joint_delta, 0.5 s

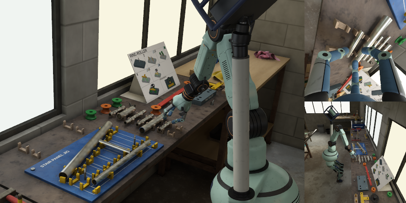R joints 38 18 128 90 24 -120, 400 -231 896, 51 0 -86, 86 -1 51, 37, tips 0 -27 147, 23 13 147, -23 13 146. Torso joints 239. Base. Camera -382 1378 1707, 45 -81 -38, -86 -51 7

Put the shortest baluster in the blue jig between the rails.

R474570473632494376499i500500500m500500500 B500500500
